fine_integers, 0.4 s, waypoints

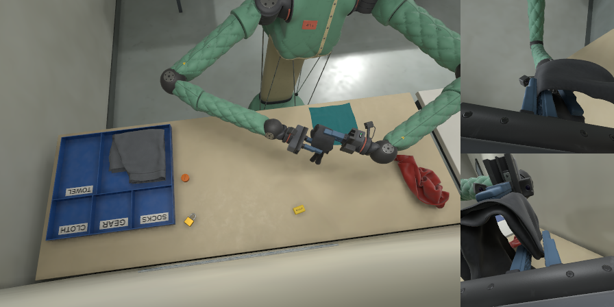R 743 -128 316, 54 84 -3, 84 -54 0, 19. L 708 -114 385, -54 -84 -7, 3 6 -100, 4. Base. Camera 1086 -522 1237, -37 3 -93, 13 99 -2
74302,-12838,31628,-16439,-9035,-15897,1864,70831,-11377,38529,-5742,-19678,18367,407,0,0,0

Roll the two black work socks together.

74299,-12854,31699,-16476,-9008,-15889,964,70874,-11389,38601,-5606,-19701,18259,392,3,66,4
